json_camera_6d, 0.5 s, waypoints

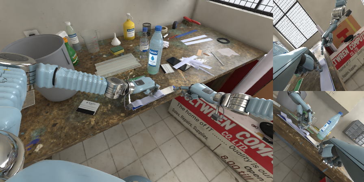R 278 38 661, -9 54 84, -53 -74 42, 0, tips 35 119 86, 32 168 127, 6 62 69, -9 58 63, -21 58 57. L 84 16 642, 19 56 81, -84 52 -17, 0, tips 18 -83 125, 17 -98 127, 7 -73 70, -10 -65 58, -22 -62 51. Head 17 49. Camera 1436, 0 -66 -75
{"right": {"position": [0.278, 0.038, 0.661], "rotation": [-0.844, 0.405, -0.351, -0.529, -0.737, 0.420], "gripper": 0.000, "thumb": [0.035, 0.119, 0.086], "index": [0.032, 0.168, 0.127], "middle": [0.006, 0.062, 0.069], "ring": [-0.009, 0.058, 0.063], "little": [-0.021, 0.058, 0.057]}, "left": {"position": [0.084, 0.016, 0.642], "rotation": [0.515, 0.644, -0.565, -0.836, 0.523, -0.166], "gripper": 0.000, "thumb": [0.018, -0.083, 0.125], "index": [0.017, -0.098, 0.127], "middle": [0.007, -0.073, 0.070], "ring": [-0.010, -0.065, 0.058], "little": [-0.022, -0.062, 0.051]}, "head": [0.301, 0.849]}

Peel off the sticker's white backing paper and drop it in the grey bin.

{"right": {"position": [0.278, 0.039, 0.662], "rotation": [-0.845, 0.405, -0.348, -0.528, -0.733, 0.428], "gripper": 0.000, "thumb": [0.035, 0.119, 0.086], "index": [0.031, 0.164, 0.128], "middle": [0.006, 0.062, 0.069], "ring": [-0.009, 0.058, 0.063], "little": [-0.021, 0.058, 0.057]}, "left": {"position": [0.016, 0.042, 0.618], "rotation": [0.516, 0.644, -0.565, -0.836, 0.523, -0.166], "gripper": 0.000, "thumb": [0.017, -0.093, 0.121], "index": [0.019, -0.087, 0.124], "middle": [0.008, -0.072, 0.069], "ring": [-0.010, -0.065, 0.058], "little": [-0.021, -0.062, 0.052]}, "head": [0.300, 0.850]}
